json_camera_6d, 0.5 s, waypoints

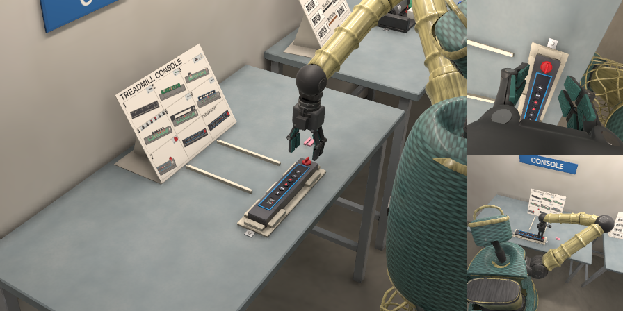R 216 -21 1894, 0 82 57, 84 31 -45, 67. Base. Camera 1171, 0 -82 -57
{"arm": {"position": [0.216, -0.021, 1.894], "rotation": [0.546, -0.480, 0.687, 0.838, 0.310, -0.449], "gripper": 0.067}, "base": [0.000, 0.000, 0.000]}

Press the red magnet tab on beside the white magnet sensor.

{"arm": {"position": [0.230, -0.075, 1.812], "rotation": [0.545, -0.481, 0.687, 0.838, 0.309, -0.449], "gripper": 0.079}, "base": [0.000, 0.000, 0.000]}
